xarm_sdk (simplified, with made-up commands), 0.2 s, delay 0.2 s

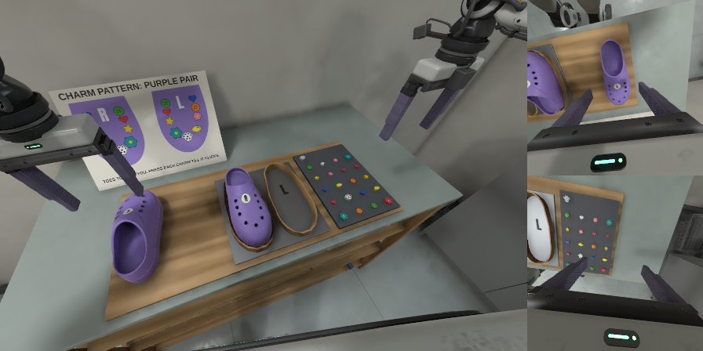R 526 -434 1028, 0 0 -100, 23 -97 0, 128. L 411 281 1008, 0 0 -100, -18 98 0, 110. Base. Head -7 49. Camera 147 -9 1335, 65 -8 -76, -12 -99 0
right.set_servo_cartesian([526.0, -434.0, 1027.6, -180.0, 0.3, 13.2])
right.set_gripper_position(850)
left.set_servo_cartesian([411.3, 280.8, 1007.9, -179.7, 0.0, -169.9])
left.set_gripper_position(728)
base.move(0.0, 0.0, 0.0)
head.move(-7.0, 49.2)

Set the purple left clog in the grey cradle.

right.set_servo_cartesian([525.9, -434.2, 1027.5, -180.0, 0.3, 13.2])
left.set_servo_cartesian([410.8, 284.1, 966.6, -179.8, 0.0, -169.9])
